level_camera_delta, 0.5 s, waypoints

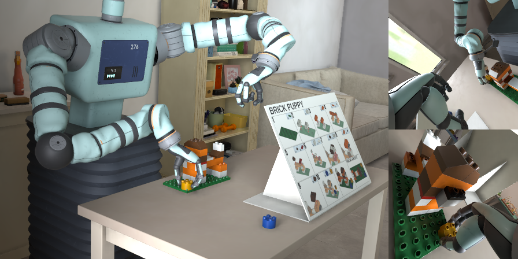R 3 443 1315, 0 100 -1, 98 0 -18, 26, tips 14 18 104, 18 57 105, 3 55 106. L 159 226 1330, 0 100 0, 70 0 71, 28, tips 13 -12 91, 13 -67 92, 5 -37 62. Base. Camera 467, 1 22 98, 100 -5 0

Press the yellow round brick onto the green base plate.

R524466472497511501516t499490500i500511500m500512500 L500500500500500500501t500499500i500500500m500500500 B500500500
